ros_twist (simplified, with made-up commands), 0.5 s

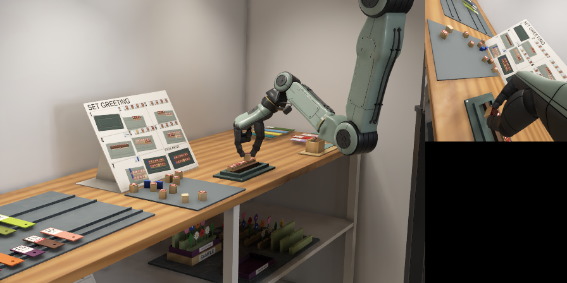R 414 -353 940, 2 -14 -99, 100 3 1, 6, tips 20 37 148, 21 72 150, 8 53 78, -13 51 69. Base. Camera 586 1801 1419, -3 -98 -20, -100 2 1

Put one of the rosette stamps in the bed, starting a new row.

twist: {linear: {x: -0.075, y: -0.149, z: -0.021}, angular: {x: -0.01, y: 0.01, z: 1.13}}
gripper: {position: 0.000}
thumb: {thumb_x: 0.000, thumb_y: 0.000, thumb_z: 0.000}
index: {index_x: 0.000, index_y: 0.000, index_z: 0.000}
middle: {middle_x: 0.000, middle_y: 0.000, middle_z: 0.000}
ring: {ring_x: 0.000, ring_y: 0.000, ring_z: 0.000}
cmd_vel: {linear: {x: 0.000, y: 0.000}, angular: {z: 0.000}}
